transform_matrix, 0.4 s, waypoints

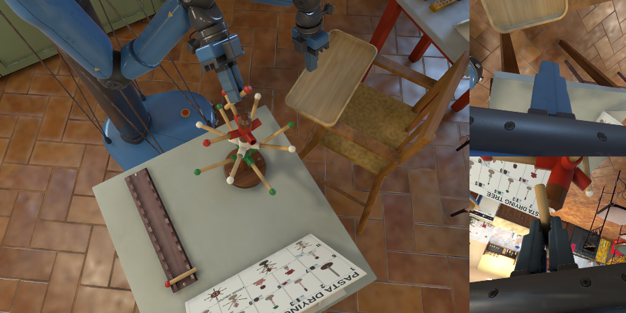R 484 -214 1173, 54 -57 -63, 35 82 -45, 10. L 626 57 978, 25 -16 -95, 77 -56 30, 0. Base. Camera 620 -616 1859, -13 35 -93, 96 29 -3
right matrix: -0.770 0.347 0.535 0.484 -0.025 0.823 -0.568 -0.214 -0.637 -0.451 -0.625 1.173; gripper: 0.010
left matrix: 0.583 0.773 0.249 0.626 0.812 -0.560 -0.165 0.057 0.012 0.298 -0.954 0.978; gripper: 0.000
base: 0.000 0.000 0.000

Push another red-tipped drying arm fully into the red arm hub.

right matrix: -0.847 0.140 0.513 0.516 -0.254 0.740 -0.622 -0.173 -0.467 -0.658 -0.591 1.150; gripper: 0.009
left matrix: 0.583 0.773 0.249 0.626 0.812 -0.560 -0.165 0.057 0.012 0.299 -0.954 0.978
